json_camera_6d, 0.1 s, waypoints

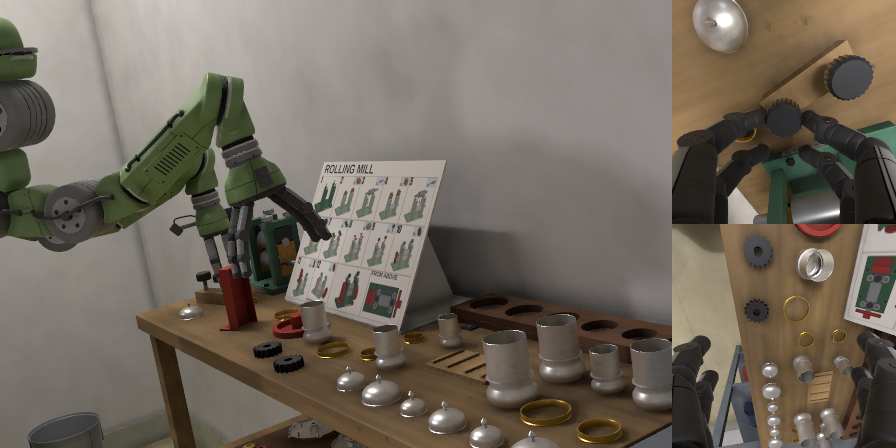R -86 42 1355, 37 92 10, 80 -37 47, 126, tips 18 -74 147, 18 74 147, -18 74 147, -18 -74 147. L -234 104 1869, 27 95 17, -15 -14 98, 29, tips 18 22 147, 18 -23 147, -18 -21 147, -18 23 147. Base. Camera 430, -17 -97 -16
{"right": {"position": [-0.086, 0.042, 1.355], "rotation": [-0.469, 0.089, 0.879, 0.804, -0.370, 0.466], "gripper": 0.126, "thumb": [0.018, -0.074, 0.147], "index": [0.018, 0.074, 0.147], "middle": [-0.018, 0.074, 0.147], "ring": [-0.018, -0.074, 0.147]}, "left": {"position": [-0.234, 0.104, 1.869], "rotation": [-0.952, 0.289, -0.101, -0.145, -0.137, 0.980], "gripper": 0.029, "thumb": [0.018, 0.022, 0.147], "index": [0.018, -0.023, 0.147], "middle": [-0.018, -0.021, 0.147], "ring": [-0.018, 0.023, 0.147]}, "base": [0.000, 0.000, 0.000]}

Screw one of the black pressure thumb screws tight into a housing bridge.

{"right": {"position": [-0.086, 0.042, 1.355], "rotation": [-0.468, 0.093, 0.879, 0.804, -0.368, 0.467], "gripper": 0.126, "thumb": [0.018, -0.074, 0.147], "index": [0.018, 0.074, 0.147], "middle": [-0.018, 0.074, 0.147], "ring": [-0.018, -0.074, 0.147]}, "left": {"position": [-0.234, 0.104, 1.869], "rotation": [-0.950, 0.294, -0.106, -0.151, -0.135, 0.979], "gripper": 0.028, "thumb": [0.018, 0.023, 0.147], "index": [0.018, -0.024, 0.147], "middle": [-0.018, -0.015, 0.147], "ring": [-0.018, 0.018, 0.147]}, "base": [0.000, 0.000, 0.000]}
